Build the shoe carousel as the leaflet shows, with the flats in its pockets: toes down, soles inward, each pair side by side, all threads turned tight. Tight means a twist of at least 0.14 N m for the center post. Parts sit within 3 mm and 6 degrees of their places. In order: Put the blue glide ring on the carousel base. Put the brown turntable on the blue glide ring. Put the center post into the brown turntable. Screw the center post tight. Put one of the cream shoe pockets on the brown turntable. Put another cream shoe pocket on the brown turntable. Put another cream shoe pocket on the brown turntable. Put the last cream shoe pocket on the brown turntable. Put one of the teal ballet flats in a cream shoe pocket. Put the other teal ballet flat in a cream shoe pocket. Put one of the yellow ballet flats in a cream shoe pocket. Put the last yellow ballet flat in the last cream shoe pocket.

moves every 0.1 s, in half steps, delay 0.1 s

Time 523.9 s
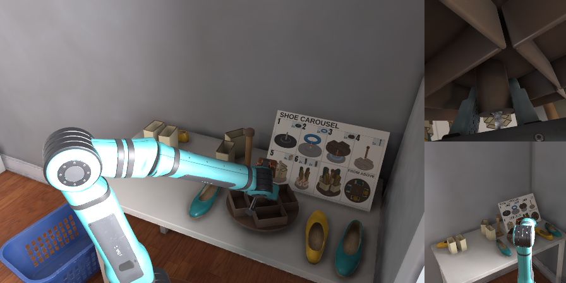C532 R548715501520577561405500531034

hold
R499496498500500500500
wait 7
R499498498500500500524
hold
hold
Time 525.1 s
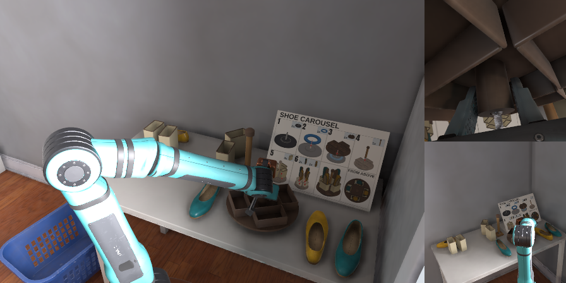C532 R548715501520577561405500531051

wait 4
R497494499
R496476495
R495450491
R493414485497496499500
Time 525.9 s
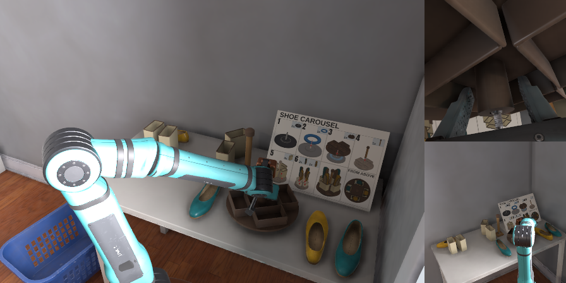C532 R548714501519577561405500531058

R493384485492490494500
R491364505481476487500
R490360530467462481500
R487372568456444477500
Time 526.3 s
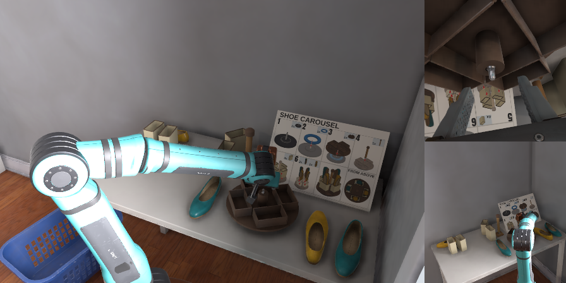C532 R547698499519579558404503526058

R485390595448434476500
R482410617445424478500
R479422628446418483500
R479430636447414488500
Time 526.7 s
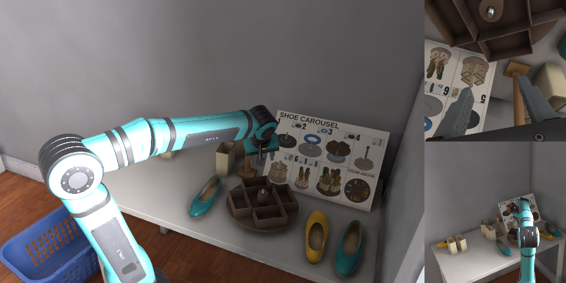C532 R545679512513591540402519489058

R478436639450414494500
R476444639453420498500
R475452633460428502500
R479472614469442504500
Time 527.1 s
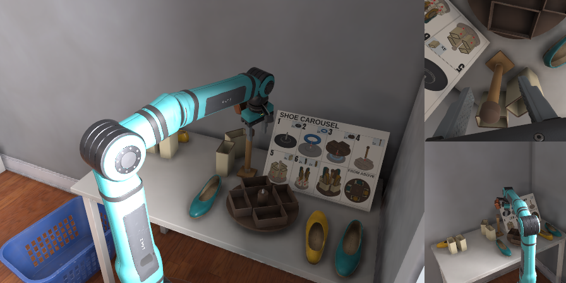C532 R541668535505599516421514441058

R482496590479456505500
R489520556488474505500
R491532527493486503500
R496528508
